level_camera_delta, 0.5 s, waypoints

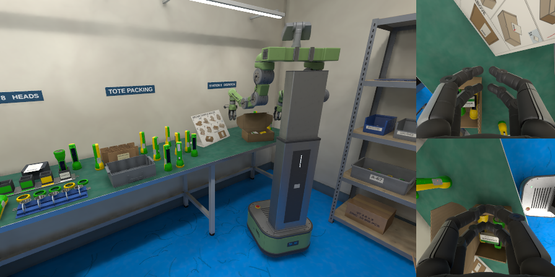R 671 455 1938, -5 97 25, 17 25 -95, 0, tips 18 -5 146, 18 5 147, -18 5 146, -18 -6 146. L 236 459 1976, 1 100 0, -18 0 98, 9, tips 19 13 145, 18 -12 145, -18 -12 145, -18 12 145. Base. Camera 654, 0 32 95, 100 1 0

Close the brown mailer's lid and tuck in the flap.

R542505590478499495500t500501499i500497498m500497498r500502498 L501505516500500501491t500493501i500507501m500506501r500494501 B500500500
